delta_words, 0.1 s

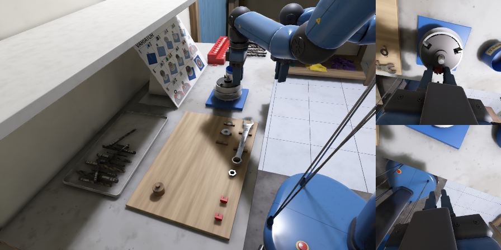R 319 452 820, 0 100 0, -17 0 99, 16. L 155 447 822, 0 100 0, 34 0 94, 29. Base. Camera 544, -6 62 78, 100 9 0

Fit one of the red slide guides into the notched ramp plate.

R right 0 L up 1 open 3 B500500500
